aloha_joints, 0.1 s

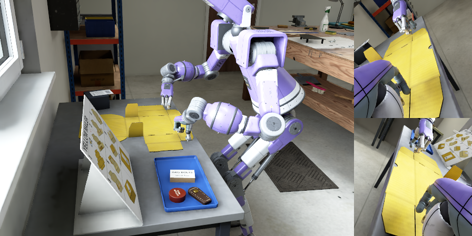R joints 30 45 -8 116 79 -73 -53, 388 -183 12, 3 12 -99, 25 96 12, 28, tips 16 17 106, 16 77 108, 7 43 74, -10 40 66. L joints 31 42 -11 119 74 -73 -48, 386 157 12, 4 -11 -99, -26 96 -12, 28, tips 16 -17 107, 16 -77 107, 6 -43 74, -10 -40 66. Torso joints 360. Base. Camera 703 1444 655, -20 -90 -39, -98 21 2
[0.539, 0.733, -0.198, 2.073, 1.295, -1.277, -0.841, 0.30, 0.016, -0.017, 0.107, 0.016, -0.077, 0.107, 0.006, -0.043, 0.074, -0.010, -0.040, 0.066, 0.517, 0.784, -0.148, 2.026, 1.386, -1.273, -0.925, 0.29, 0.016, 0.017, 0.106, 0.016, 0.077, 0.108, 0.007, 0.043, 0.074, -0.010, 0.040, 0.066, 0.360, 0.000, 0.000, 0.000]

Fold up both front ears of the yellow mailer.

[0.536, 0.726, -0.205, 2.054, 1.290, -1.267, -0.858, 0.29, 0.016, -0.016, 0.107, 0.016, -0.077, 0.107, 0.006, -0.043, 0.074, -0.010, -0.040, 0.065, 0.506, 0.773, -0.156, 2.023, 1.367, -1.258, -0.926, 0.29, 0.016, 0.017, 0.107, 0.016, 0.076, 0.108, 0.007, 0.044, 0.074, -0.010, 0.040, 0.066, 0.360, 0.000, 0.000, 0.000]
